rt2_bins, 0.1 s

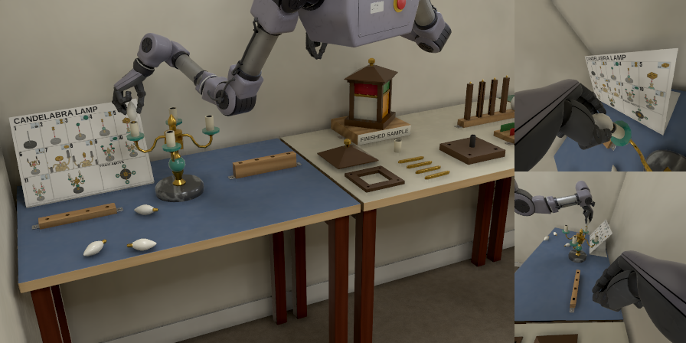R 395 -256 376, -21 25 -94, 66 75 5, 0, tips 15 41 124, 21 52 125, 5 49 125, -12 41 60, -27 39 55. L 593 374 294, 0 0 -100, -75 -67 0, 25, tips 15 -26 124, 22 -66 125, 5 -67 125, -11 -40 59, -27 -38 54. Base. Camera -1017 1212 831, 71 -58 -40, -65 -76 -5

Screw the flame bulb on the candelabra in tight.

0 128 128 128 128 128 128 255 128 128 128 128 128 128 128 128 128 128 128 128 128 128 128 128 128 128 129 127 86 228 128 128 128 128 128 128 128 128 128 128 128 128 128 128 127 128 128 128
